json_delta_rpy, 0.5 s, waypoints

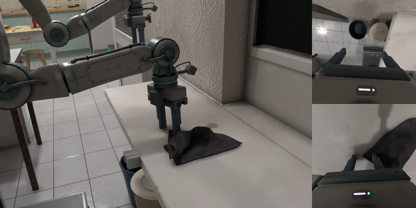R 515 -345 824, 2 -7 -100, 33 -94 7, 49. L 599 240 952, 0 0 -100, 0 -100 0, 110. Camera 276 -995 1185, 28 88 -39, 94 -32 -6

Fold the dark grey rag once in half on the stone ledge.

{"right": {"position": {"x": 3.0, "y": -6.8, "z": -1.3}, "rotation": {"roll": 0.0, "pitch": 0.1, "yaw": 0.0}, "grip": 0.27}, "left": {"position": {"x": 0.4, "y": 0.2, "z": -0.5}}}
